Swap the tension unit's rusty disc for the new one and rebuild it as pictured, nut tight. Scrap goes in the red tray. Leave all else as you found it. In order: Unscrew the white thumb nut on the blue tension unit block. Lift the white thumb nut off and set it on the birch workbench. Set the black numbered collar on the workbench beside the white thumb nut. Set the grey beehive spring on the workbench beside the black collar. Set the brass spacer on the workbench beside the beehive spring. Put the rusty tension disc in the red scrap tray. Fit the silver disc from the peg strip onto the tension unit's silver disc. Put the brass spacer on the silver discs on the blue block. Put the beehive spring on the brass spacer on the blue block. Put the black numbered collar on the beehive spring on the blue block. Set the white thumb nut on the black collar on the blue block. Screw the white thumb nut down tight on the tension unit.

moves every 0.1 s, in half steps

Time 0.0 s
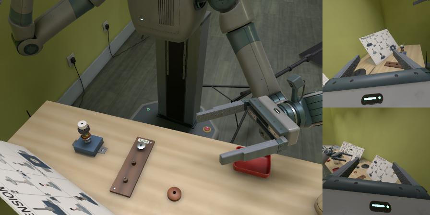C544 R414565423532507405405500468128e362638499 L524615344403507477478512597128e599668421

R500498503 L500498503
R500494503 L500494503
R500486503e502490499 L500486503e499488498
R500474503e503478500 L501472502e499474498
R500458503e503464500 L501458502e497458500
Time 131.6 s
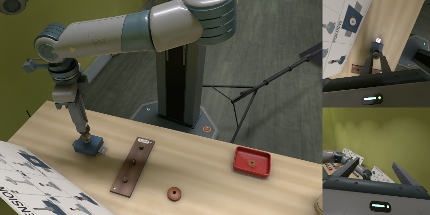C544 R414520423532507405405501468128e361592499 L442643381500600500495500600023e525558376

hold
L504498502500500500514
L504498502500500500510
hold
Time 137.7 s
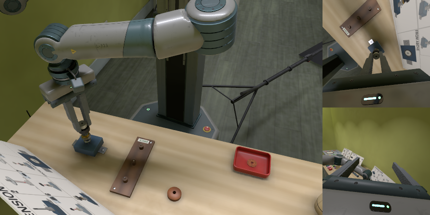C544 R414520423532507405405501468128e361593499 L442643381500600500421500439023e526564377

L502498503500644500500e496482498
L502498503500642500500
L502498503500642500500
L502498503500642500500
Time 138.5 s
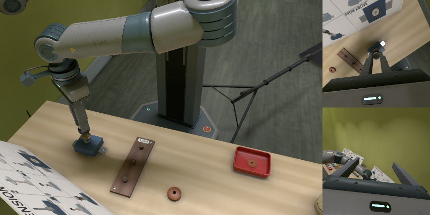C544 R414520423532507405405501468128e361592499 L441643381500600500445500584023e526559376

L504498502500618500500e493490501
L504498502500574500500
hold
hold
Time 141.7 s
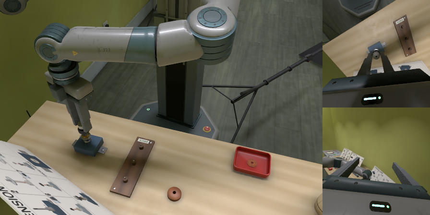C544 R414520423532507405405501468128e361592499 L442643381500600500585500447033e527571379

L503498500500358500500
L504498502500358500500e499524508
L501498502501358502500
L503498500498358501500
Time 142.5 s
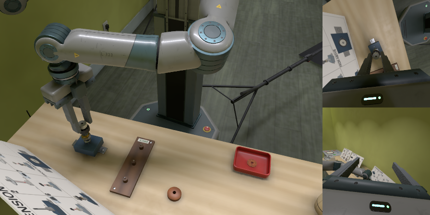C544 R414520423532507405405501468128e361593499 L442643381500600501552499586033e527580382

hold
hold
L504498502500498500467
hold
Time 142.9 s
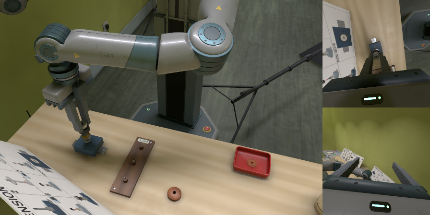C544 R414520423532507405405501468128e361593499 L442643381500600500545500589024e527581382

hold
hold
L504498502500526500500
L504498502500568500500e499482493
L504498502500610500500
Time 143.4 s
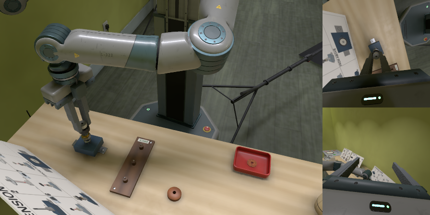C544 R414520423532507405405501468128e361593499 L442643381500600500562500578024e527580382

L504498502500632500500
L504498502500640500500
L504498502500642500500e497470490
L504498502500642500500
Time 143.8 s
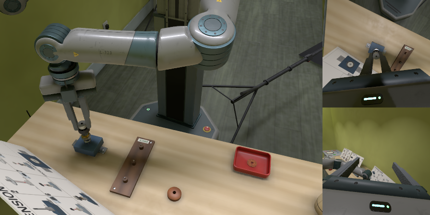C544 R414520423532507405405501468128e361592499 L442643381500600500598500520024e527576380

L504498502500642500500
L504498502500642500500
L504498502500642500500e495474494
L504498502500644500500
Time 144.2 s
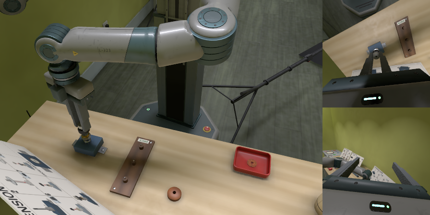C544 R414520423532507405405501468128e361592499 L442643381500600500575500434024e527572379

L504498502500642500500
L504498502499642498500
L504498502499642498500e490478497
L504498502499642498500
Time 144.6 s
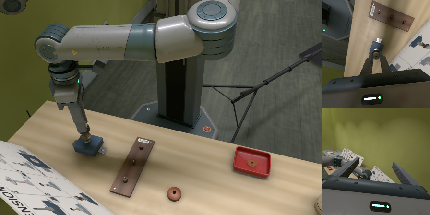C544 R414520423532507405405501468128e361592499 L442643381500600500503500400024e527568378

L504498502499642498500
L504498502499642498500
L504498502500642500500e490480497
L504498502500642500500
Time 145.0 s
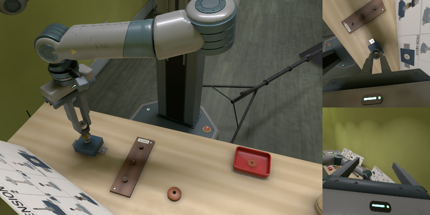C544 R414520423532507405405501468128e361593499 L442643381500600500429500429024e526565377

L504498502500642500500
L504498502500642500500
L504498502500642500500
L504498502500638500500e492484499
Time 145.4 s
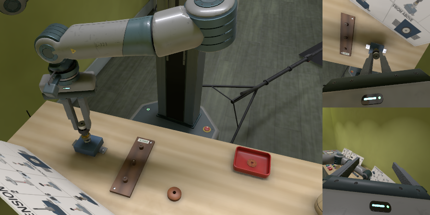C544 R414520423532507405405501468128e361592499 L442643381500600500400500503024e526562377

L504498502500628500500
L503498500500618500500
L503498500500612500500
L503498500500612500500
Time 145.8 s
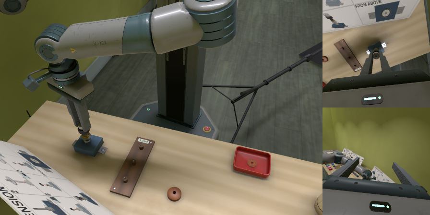C544 R414520423532507405405501468128e361592499 L442644381500600500424500565024e526560377

L503498500500612500500
L503498500500612500500e497488500
L503498500500610500500
L501498502500590500500
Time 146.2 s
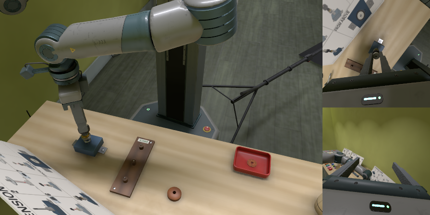C544 R414520423532507405405501468128e361592499 L442644381500600500477500597024e525558376

L501498502500558500500
hold
hold
hold
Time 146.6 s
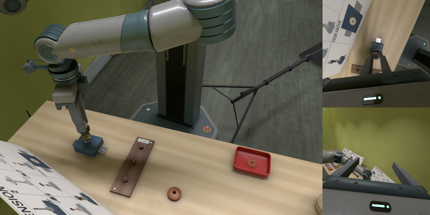C544 R414520423532507405405501468128e361593499 L442644381500600500495500600023e525558376

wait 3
L502496503
hold
hold
L502496503498500501526
hold
L504498502
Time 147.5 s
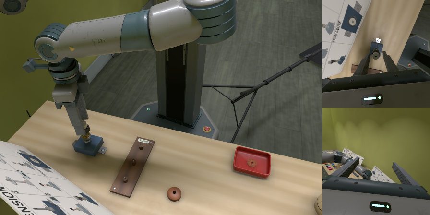C544 R414520423532507405405501468128e361592499 L441643381500600500495500600049e525558376

hold
hold
hold
hold
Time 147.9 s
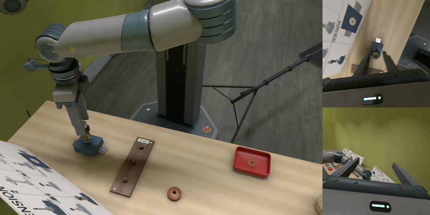C544 R414520423532507405405501468128e361592499 L442643381500600500495500600049e525558376

hold
L503482500
L504462502
L506432505500500503500
L514412512495500506540
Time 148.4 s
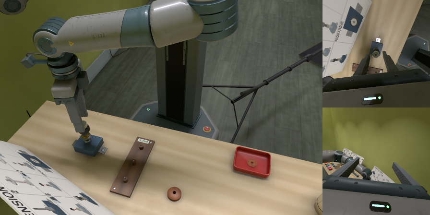C544 R414520423532507405405501468128e361593499 L442639381500600499495501600049e526555376

L530408525488500514500e554446481
L547416537482500522500e577450478
L558434549478500527500e593462479
L560450552478500530500e589478484
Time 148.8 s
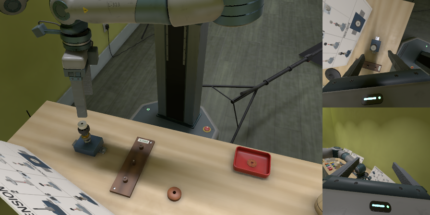C544 R414520423532507405405501468128e361593499 L448625386489599490494509599089e537546372

L551464544480502526500
L538476533486500518500
L522486518493500511500
hold
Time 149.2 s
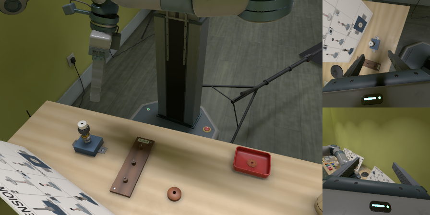C544 R414520423532507405405500468128e361593499 L455620392477595480492519598089e547545371

hold
hold
L498502497503488498460
L493508491508474497460
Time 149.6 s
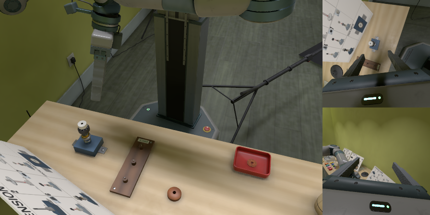C544 R414520423532507405405501468128e361593499 L455620392477595480491518598078e548545371

L484518482514450495464
L477526477518432494500
L471532472521420494500
L468532472522414493500
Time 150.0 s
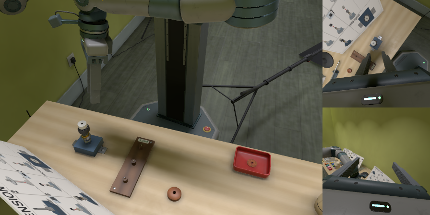C544 R414520423532507405405501468128e361593499 L451624389486598483459510591042e540548372

L468532472524414494500
L469532473521416494500
L470534475519420495500
L473538478519426495500
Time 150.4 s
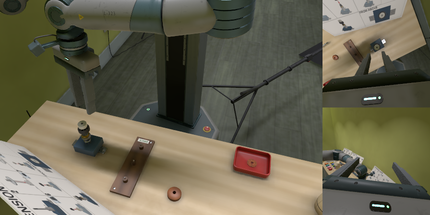C544 R414520423532507405405501468128e361592499 L445630384497600492421502561042e531554374

L478548482515438496500
L483556488512454499500
L491558492506472498500
L498554497e487530510
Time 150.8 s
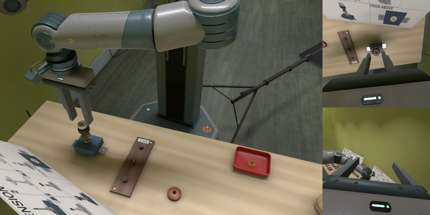C544 R414520423532507405405501468128e361592499 L442638381500600500406500535042e527561377

L500536500
hold
hold
hold
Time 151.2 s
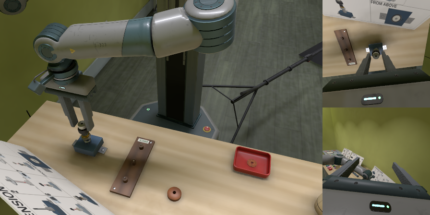C544 R414520423532507405405501468128e361592499 L441643381501600500406501533042e526563377

L504498499
L504496499498500501460
L504496499500500500460
L503496500500500500462
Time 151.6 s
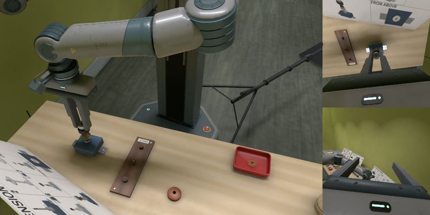C544 R414520423532507405405501468128e361593499 L442643381500600500406500533024e526563377

hold
L503496500500506500500
L503498500500534500500
L503498500500564500500
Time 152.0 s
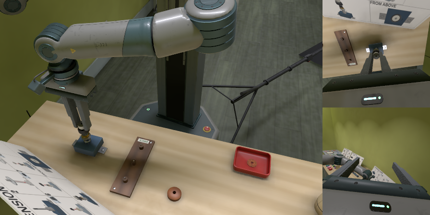C544 R414520423532507405405501468128e361592499 L442643381500600500407500537024e526563377

L503498500500590500500
L504498502500600500500
L504498502500604500500
L504498502500604500500e499486498
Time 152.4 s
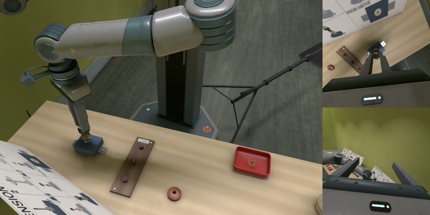C544 R414520423532507405405501468128e361592499 L442643381500600500438500579024e526562377

L503498500500604500500
L503498500500598500500
L503496500500570500500
hold
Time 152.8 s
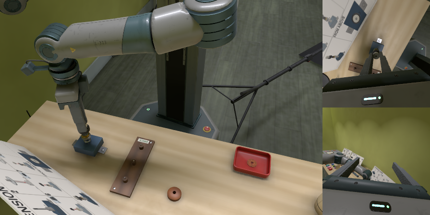C544 R414520423532507405405501468128e361593499 L442643381500600500488500599024e526560377

hold
hold
hold
hold
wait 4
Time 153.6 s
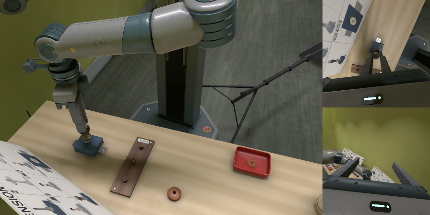C544 R414520423532507405405501468128e361592499 L442643381500600500494500600023e526560377

L503494500500502500526
hold
L503496500
hold
hold
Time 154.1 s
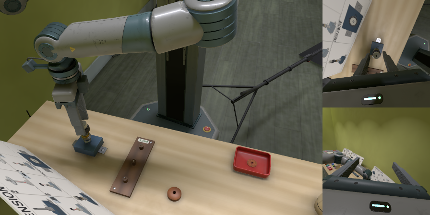C544 R414520423532507405405501468128e361593499 L442643381500600500495500600049e526560377

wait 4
L504500502
hold
hold
hold
L503482500
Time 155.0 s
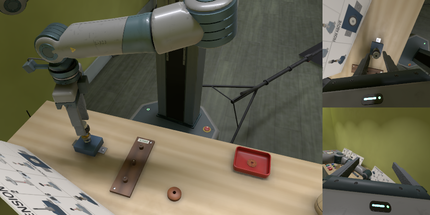C544 R414520423532507405405501468128e361593499 L442643381500600500495500600049e526560377

L503464500
L506432505498500504500
L514412512495498506540
L531408524488498514500
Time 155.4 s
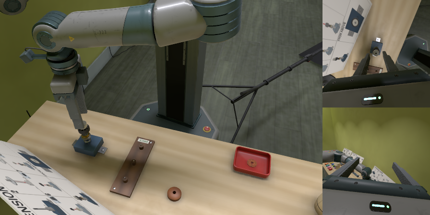C544 R414520423532507405405501468128e361593499 L442635381499600499495501600061e528555375

L548418539482500522500e578450477
L558436549476500528500e593466479
L560448552475500530500e591474483
L549462543481500525500e567490491
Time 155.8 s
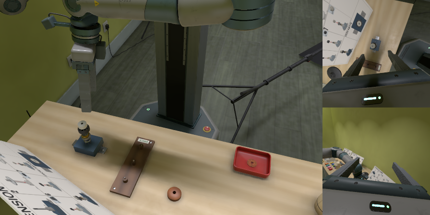C544 R414520423532507405405500468128e361592499 L450622388484598486493513599089e542548372

L537474532486500518500
L522486518
hold
hold
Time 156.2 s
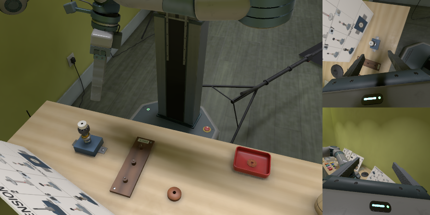C544 R414520423532507405405500468128e362593499 L455619392476595480492519598089e548548371

L501498502500500500500
hold
hold
L504498502
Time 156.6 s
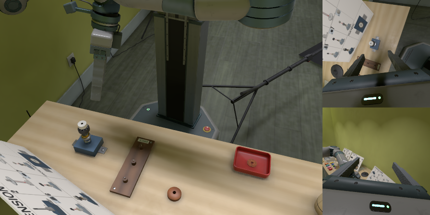C544 R414520423532507405405501468128e362593499 L455619392477595480492519598089e548548371

hold
hold
hold
